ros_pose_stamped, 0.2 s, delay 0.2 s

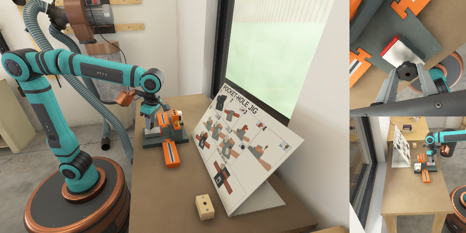R 552 -51 86, -16 7 -98, -38 -92 0, 35. Camera 684 -712 512, -2 86 -50, 100 0 -4
pose: {position: {x: 0.5515, y: -0.0508, z: 0.0863}, orientation: {x: -0.977, y: 0.195, z: 0.087, w: 0.018}}
gripper: {position: 0.0348}

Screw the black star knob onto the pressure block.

pose: {position: {x: 0.5511, y: -0.0509, z: 0.0759}, orientation: {x: -0.977, y: 0.195, z: 0.087, w: 0.018}}
gripper: {position: 0.0002}
